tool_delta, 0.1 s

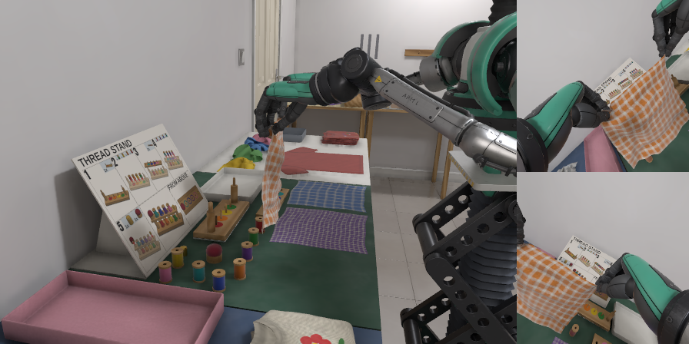R 62 161 1003, -47 87 -18, -88 -45 11, 0, tips 13 42 125, 21 49 125, 4 47 126, -13 47 122, -28 49 109. L 26 161 798, -40 88 27, 73 48 -48, 0, tips 16 -43 125, 21 -54 126, 3 -47 126, -13 -47 122, -27 -49 109. Base. Camera 496, 0 30 95, 100 -1 0

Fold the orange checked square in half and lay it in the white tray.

R500500500500500500501t504522492i499488495m500494497r500500500l500501500 L500500500t501482493i499511496m501506497r500500500l500500500 B500500500
